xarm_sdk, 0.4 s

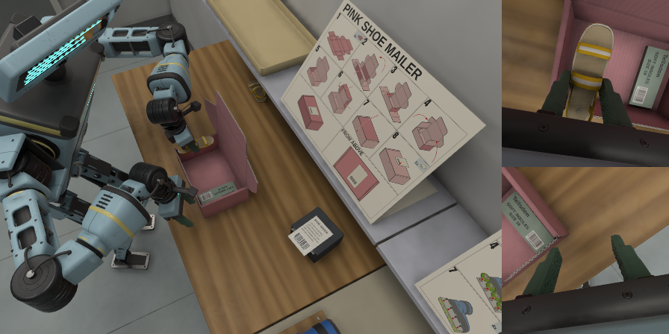R 473 -286 960, 35 1 -94, 0 -100 -1, 64. L 461 -34 952, 26 15 -95, 44 -90 -2, 37. Base. Camera 652 -750 1905, 0 55 -84, 100 -1 0
right.set_servo_cartesian([472.8, -286.4, 960.1, -179.6, -20.5, -0.1])
right.set_gripper_position(491)
left.set_servo_cartesian([461.0, -33.7, 952.0, -179.1, -17.5, 26.0])
left.set_gripper_position(285)
base.move(0.0, 0.0, 0.0)

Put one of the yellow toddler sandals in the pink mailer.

right.set_servo_cartesian([472.7, -285.8, 960.6, -179.6, -20.6, 0.0])
left.set_servo_cartesian([464.9, -37.4, 952.9, -179.5, -17.9, 26.3])
left.set_gripper_position(243)
base.move(-0.1, -0.2, 0.0)
